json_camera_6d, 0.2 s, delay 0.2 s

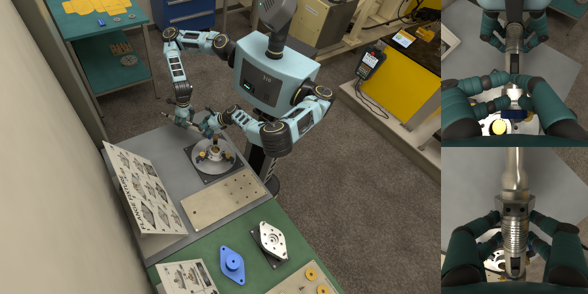R -176 -118 1271, -5 58 81, 42 -72 55, 30, tips 19 -23 130, 19 24 131, -19 24 131, -19 -23 130. L -85 -102 1225, -69 14 71, 42 -72 55, 0, tips 1 0 132, 19 -13 105, -19 -12 105, -19 12 105. Base. Camera 1079, 5 -59 -81
{"right": {"position": [-0.176, -0.118, 1.271], "rotation": [-0.905, -0.371, 0.207, 0.422, -0.722, 0.548], "gripper": 0.030, "thumb": [0.019, -0.023, 0.130], "index": [0.019, 0.024, 0.131], "middle": [-0.019, 0.024, 0.131], "ring": [-0.019, -0.023, 0.130]}, "left": {"position": [-0.085, -0.102, 1.225], "rotation": [-0.593, -0.677, -0.436, 0.422, -0.723, 0.548], "gripper": 0.000, "thumb": [0.001, 0.000, 0.132], "index": [0.019, -0.013, 0.105], "middle": [-0.019, -0.012, 0.105], "ring": [-0.019, 0.012, 0.105]}, "base": [0.000, 0.000, 0.000]}

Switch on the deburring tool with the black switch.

{"right": {"position": [-0.175, -0.119, 1.269], "rotation": [-0.906, -0.366, 0.214, 0.422, -0.723, 0.548], "gripper": 0.016, "thumb": [0.019, -0.001, 0.122], "index": [0.019, -0.011, 0.113], "middle": [-0.019, -0.013, 0.112], "ring": [-0.019, 0.011, 0.113]}, "left": {"position": [-0.101, -0.106, 1.232], "rotation": [-0.593, -0.677, -0.436, 0.422, -0.722, 0.548], "gripper": 0.000, "thumb": [0.001, 0.000, 0.132], "index": [0.019, -0.013, 0.105], "middle": [-0.019, -0.012, 0.105], "ring": [-0.019, 0.012, 0.105]}, "base": [0.000, 0.000, 0.000]}
